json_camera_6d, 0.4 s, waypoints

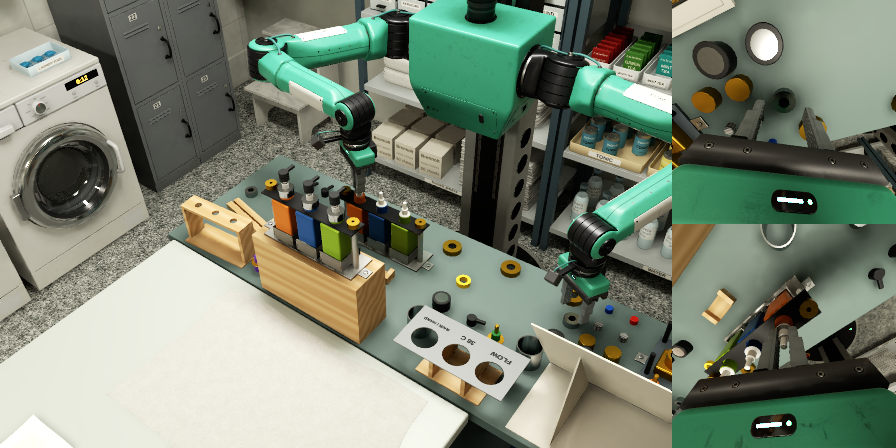R 56 -94 1645, 7 76 64, -35 -59 73, 13. L 514 181 1450, 7 76 65, -35 -59 73, 52. Base. Camera 1162, -7 -76 -65
{"right": {"position": [0.056, -0.094, 1.645], "rotation": [-0.933, 0.277, -0.231, -0.354, -0.586, 0.729], "gripper": 0.013}, "left": {"position": [0.514, 0.181, 1.450], "rotation": [-0.935, 0.273, -0.226, -0.348, -0.589, 0.729], "gripper": 0.052}, "base": [0.000, 0.000, 0.000]}

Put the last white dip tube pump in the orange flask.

{"right": {"position": [0.056, -0.087, 1.652], "rotation": [-0.933, 0.276, -0.231, -0.354, -0.586, 0.729], "gripper": 0.009}, "left": {"position": [0.514, 0.181, 1.450], "rotation": [-0.935, 0.273, -0.226, -0.348, -0.589, 0.729], "gripper": 0.052}, "base": [0.000, 0.000, 0.000]}
